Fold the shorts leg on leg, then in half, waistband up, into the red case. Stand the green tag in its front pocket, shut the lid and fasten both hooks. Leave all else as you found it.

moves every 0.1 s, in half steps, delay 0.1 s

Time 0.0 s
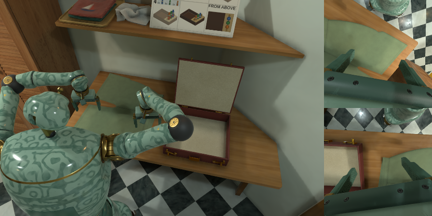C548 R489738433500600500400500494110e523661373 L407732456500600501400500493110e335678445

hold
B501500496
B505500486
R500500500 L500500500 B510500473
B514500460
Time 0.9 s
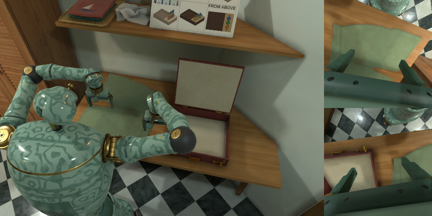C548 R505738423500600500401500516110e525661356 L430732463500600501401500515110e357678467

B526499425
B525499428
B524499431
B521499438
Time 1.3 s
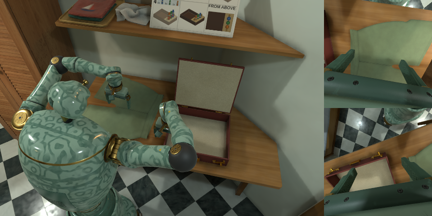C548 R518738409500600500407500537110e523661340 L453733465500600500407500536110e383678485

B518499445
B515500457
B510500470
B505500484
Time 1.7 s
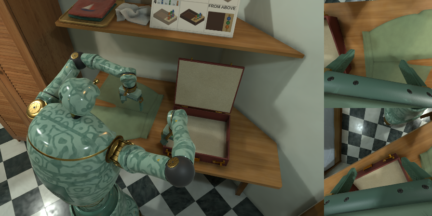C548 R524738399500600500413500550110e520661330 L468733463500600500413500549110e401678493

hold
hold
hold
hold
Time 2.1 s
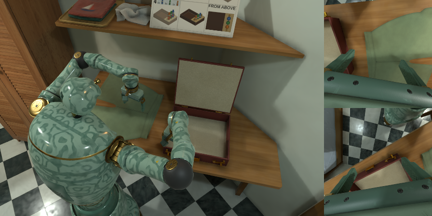C548 R524738399500600500414500550110e519661329 L469732463501600500413500549110e402678493

hold
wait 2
L501500498497500498500
L503500495489500496500e493504505
L503500490481500494500
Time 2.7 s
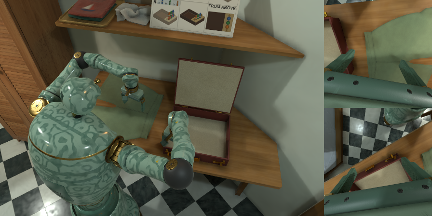C548 R524738399500600500414500550110e519661330 L469733463501600498413502549110e401678494

L507498488476498489500e481516517
L512496484469498485500e473514519
L515490481460496482500e467518523
L520482484452492475500e462528527
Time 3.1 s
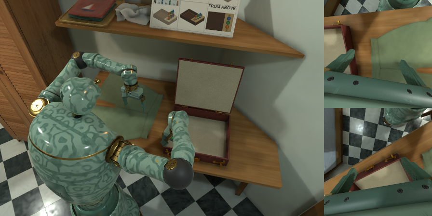C548 R524738399500600500414500550110e519661330 L470732460508598482413516547110e398681497

L526472490447486472500e454532529
L531458497443478468500e449538529
L537444512438470463500e442544529
L540432534437462460500e437546526
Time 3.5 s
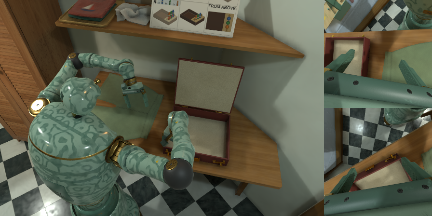C548 R524738399500600500414500550110e519661330 L477725458534576445417552521110e386689504

L540424564436452459500e432546523
L536420599436442459500e427546519
L529424636435432461500e423548514
L514436671437424465500e420546508
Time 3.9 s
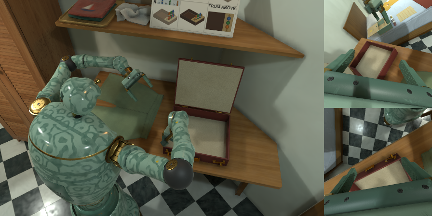C548 R524738399500600500414500550110e519661330 L485711471569538438435570471110e374696507

L494456703439416470500e425544503
L468482723441412478500e428540498
L444512737442408488500e432536494
L419538730445408496500
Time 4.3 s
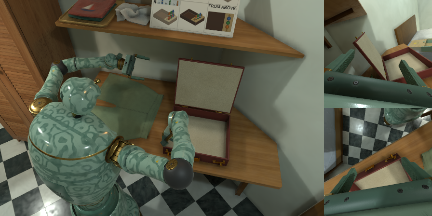C548 R524738399500600500414500550110e519661330 L484701513598500482485553417110e359705508

L397562715446410502500e446524490
L379584691449414508500e453520490
L364602664450420515500e456516489
L355608632451426518500e463514488
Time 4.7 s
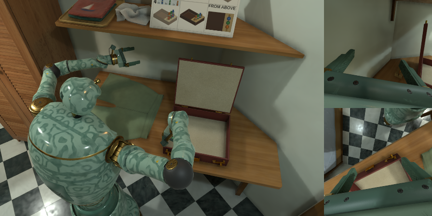C548 R524738399500600500414500550110e519661330 L463713559589506545543517411110e347710506

L354608599454432520500e469508490
L360604568456442521500e473504491
L368598543458450522500e477508492
L382588523460456521500
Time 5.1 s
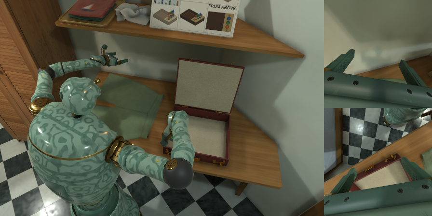C548 R524738399500600500414500550110e519661330 L433737582556537574580499440110e340712504

L394576509466464520500
L409562499471472516500
L430546493476478514500
L448534491481484513500
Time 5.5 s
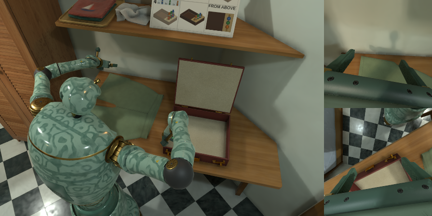C548 R524738399500600500414500550110e520661330 L410753585530562572593498464110e335712502

L467522493487490507500
L484510496494494503500
L494502499
hold
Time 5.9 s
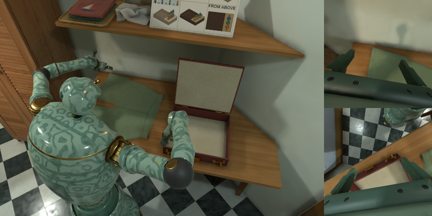C548 R524738399500600500414500550110e520661330 L402759584520571568596500472110e334712502

hold
hold
hold
hold
L501498498
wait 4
R497500505503502502500
R490502517509504508500
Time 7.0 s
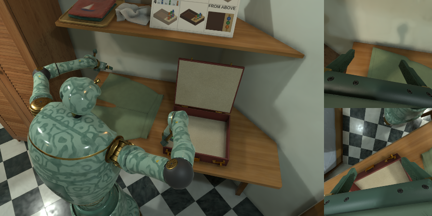C548 R524738399500600500414500550110e520661330 L402759584520571568596500472110e334712502

R483504530517506514500e511522492
R476504542525508521500e512528491
R469500556531512527500e520538488 L500498500
R462494571538516535500e526550490
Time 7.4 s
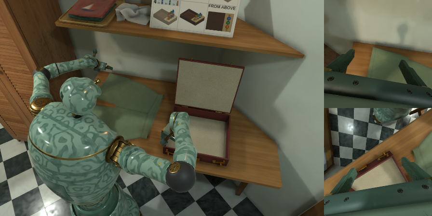C548 R520739406488598515418482554110e523667328 L402759584520571568596500472110e334712502

R457484584543520542500e532560493
R456470595546526549500e533568494
R458452603549528555500e536574502
R461436609551532563500e538582510
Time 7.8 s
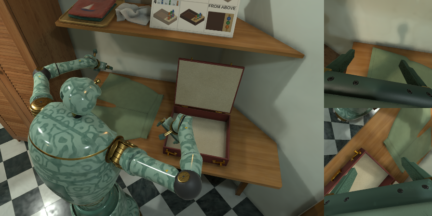C548 R512735422467584543435447554110e529677327 L402759584520571568596500472110e334712502

R469420611548536573500
R481408611546536581500
R495406607540536584500
R509406606531538591500
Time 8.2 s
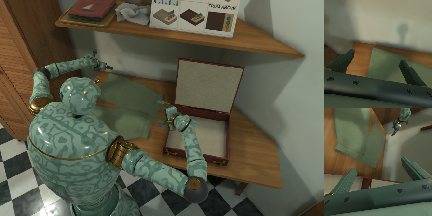C548 R506720446449540576487409539110e537695332 L402759584520571568596500472110e334712502

R520416603522536595500e533586576
R524434603513534599500e530574586
R520458603502530598500e524564601
R512486605489526593500e516558615
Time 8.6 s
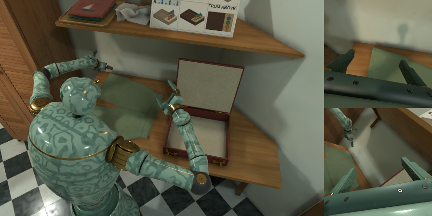C548 R510703469462493592558420518110e544713347 L402759584520571568596500472110e334712502

R497508604480524588500e508548620
R475536598469520579500e498532621
R451556592462516568500e489520625
R432570581454514557500e482508625
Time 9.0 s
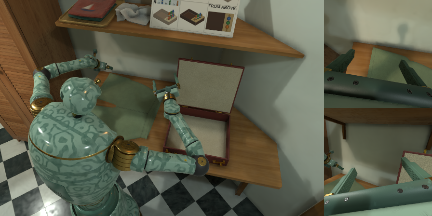C548 R509705491486489598596474511110e547722372 L402759584520571568596500472110e334712502

R428584567449516545500e474500619
R432594551448518535500e469494609
R436598535447520525500e465492599
R438594520450520515500e460492592
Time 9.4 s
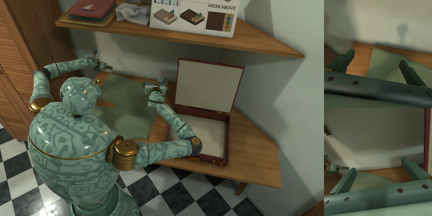C548 R495722506496520598599512501110e542724397 L402759584520571568596500472110e334712502

R441584508453518506500e458490582
R445570496459514500500e458488570
R451558489464512496500e458486562
R459548486467510493500e461486554
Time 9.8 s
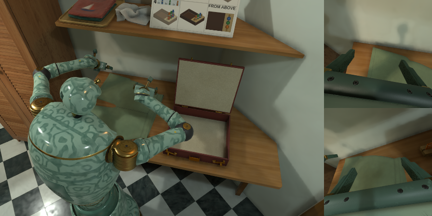C548 R482741509506552585597516483110e533722415 L402759584520571568596500472110e334712502

R467536486475508491500e463488546
R471528486480508491500
R477520487484506491500
R483514490489504491500
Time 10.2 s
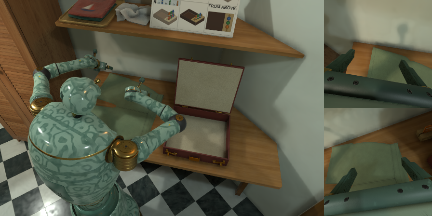C548 R474749506515567573596506474110e525720425 L402759584520571568596500472110e334712502

R489508491492502493500
R496502495
hold
R498500499
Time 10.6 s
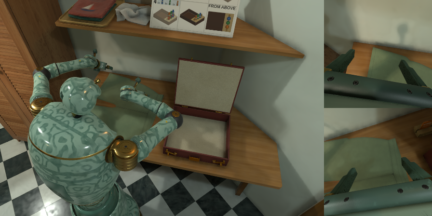C548 R472751505520570568596500472110e522718428 L402759584520571568596500472110e334712502

hold
hold
R518510521500500500493 L503508504500500500494
R537520544500500500487 L507518508500500500488
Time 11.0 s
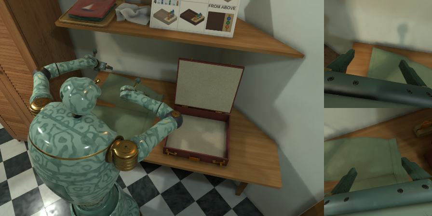C548 R472752505520570568596500472110e522718428 L402759584520571568596500472110e334712502

R544526552 L508524511
R541526549500500500493 L508522511500500500494
R539526545 L507520508
R537526544502500501493 L508520511500500500494
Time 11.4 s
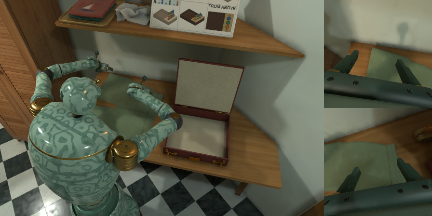C548 R481758516520571567596500472090e521721427 L404764586520571568596500472092e337714503

R536526541 L508522511
R535528540501498498494 L508522509500500500494
R530528536 L506520510
R529528535502500501493 L506520510501500498494
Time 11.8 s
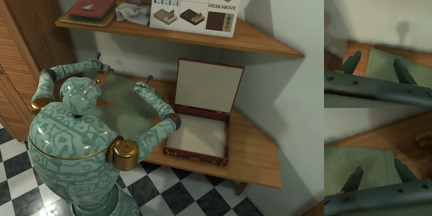C548 R489764525520571568596500472077e520724428 L406769589520571567596500472080e341717504

R526528531 L506522510
R524528530500500500495 L508522511502500501494
R521528528 L508520511
R520528525501500498495 L508520511500500500494
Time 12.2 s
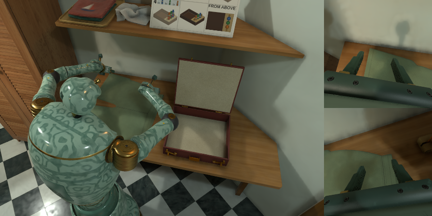C548 R494771532519571567596500472065e517726430 L407774592520571568596500472068e345719505

R519528522503500499500 L508522509
R518530521502500501495 L507522508500500500494
R517532519 L506520510
R515530518500500500495 L507520513500500500494
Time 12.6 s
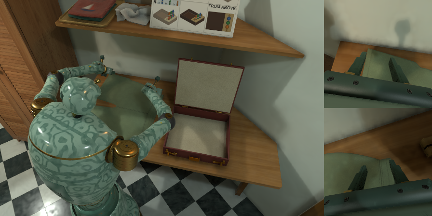C548 R499777537520571568596500472055e513728432 L409779594520571568596500472056e349722505

R514530515 L508520511
R509528512 L507520508
R505516507 L504512505
hold
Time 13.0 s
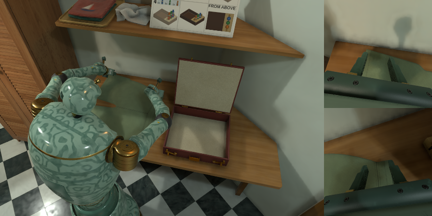C548 R501784540520571567596500472050e509730434 L410784597520571567596500472050e355724506

hold
hold
R501500498
hold
hold
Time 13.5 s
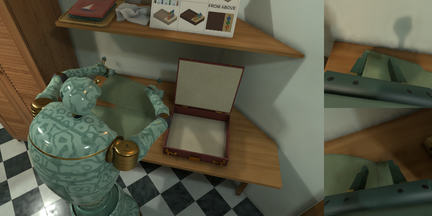C548 R501784541520571568596500472050e508731434 L411784597520571567596500472050e355725506

R501498498
hold
R499498497
hold
hold
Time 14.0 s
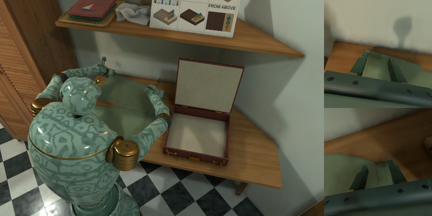C548 R502784540520571568596500472050e508731434 L411784597520571568596500472050e355725506

R499508506 L501506507
R499516513 L503516515
R501520514 L504520518
R500516512 L505516516
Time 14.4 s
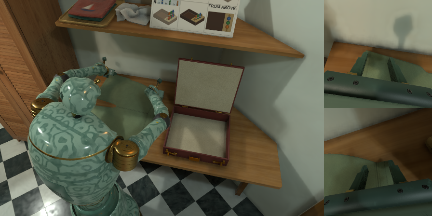C548 R502786542520571568596500472050e506731435 L411786598520571567596500472050e358726506

R500514509 L503514511
R499512506 L502512505
R499512502 L500510504
R500510500 L501508503
